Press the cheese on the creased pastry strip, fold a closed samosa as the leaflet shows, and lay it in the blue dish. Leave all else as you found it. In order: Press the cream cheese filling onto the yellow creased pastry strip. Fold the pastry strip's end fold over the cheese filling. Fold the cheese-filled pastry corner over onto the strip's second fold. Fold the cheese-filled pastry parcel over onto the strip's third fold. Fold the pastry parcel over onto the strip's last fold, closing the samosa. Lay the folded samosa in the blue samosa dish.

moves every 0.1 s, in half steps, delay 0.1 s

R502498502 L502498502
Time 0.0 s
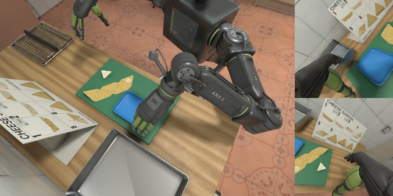C564 R444603379500600500421500439096t515488623i521606624m504606625r487607622l472604602e443585462 L497627296500600501579499562096t515512623i521394624m504394625r487393622l472396602e582614290

B500500503
B499498512
B498496525
B498495537
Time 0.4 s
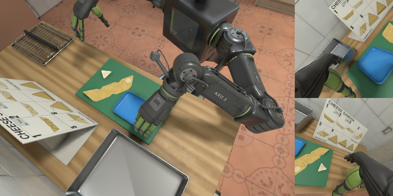C564 R444603377500600500422500437096t515488623i521606624m504606625r487607622l472604602e442585461 L500627295501600501577499563096t515512623i521394624m504394625r487393622l472396602e583614291

B497494547
B497492557
B496490565
B496489571
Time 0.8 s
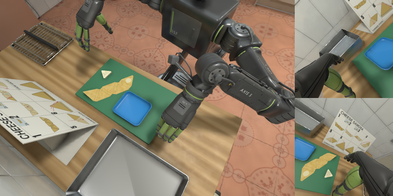C564 R453603362500600500435500424096t515488623i521606624m504606625r487607622l472604602e435585443 L522627291500600501565499576096t515512623i521394624m504394625r487393622l472396602e606614302

B495489575
B496489578
B496489578
B496489576
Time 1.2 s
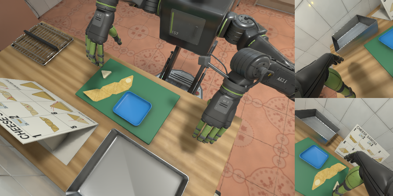C564 R465603347500600500451500413096t515488623i521606624m504606625r487607622l472604602e432585426 L547627291500600501548499587096t515512623i521394624m504394625r487393622l472396602e624614316

B495490573
B496491567
B497492559
B497492550
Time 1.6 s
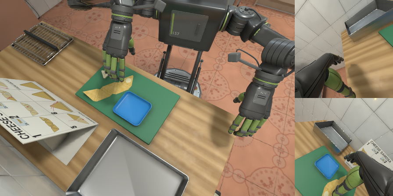C564 R481603334500600500470500404096t515488623i521606624m504606625r487607622l472604602e432585403 L573627297500600501529499596096t515512623i521394624m504394625r487393622l472396602e643614338

B497494540
B498496528
B499498517
hold
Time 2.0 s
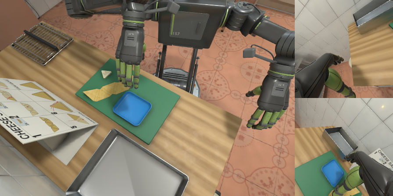C564 R490603328500600500481500402096t515488623i521606624m504606625r487607622l472604602e434585390 L585627302500600501518499598096t515512623i521394624m504394625r487393622l472396602e652614352

hold
hold
hold
hold
hold
